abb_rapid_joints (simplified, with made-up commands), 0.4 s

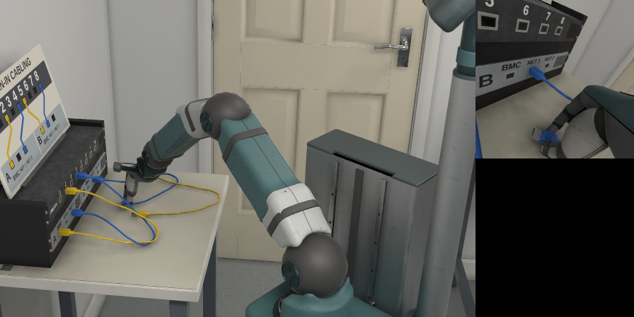R joints 103 52 78 9 29, -73 -713 15, 25 -19 -95, -58 -81 1, 3, tips 14 34 124, 16 60 125, 7 45 63. Torso joints 595. Base. Camera 920 618 949, -65 -61 -44, -69 72 1
MoveAbsJ [102.9,52.4,77.7,8.6,28.8], v10, fine, tool0;
g_MoveTo 3.4;
Set_thumb [14.0,34.0,123.7];
Set_index [15.7,59.7,125.4];
Set_middle [6.7,45.1,63.1];
Set_torso [595.5];
Set_base [0.0,0.0,0.0];

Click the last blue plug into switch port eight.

MoveAbsJ [103.4,51.1,88.5,-10.9,51.6], v200, fine, tool0;
g_MoveTo 0.0;
Set_thumb [16.0,39.1,122.5];
Set_index [16.7,53.1,123.5];
Set_middle [6.7,44.1,64.8];
Set_base [0.1,0.0,0.0];
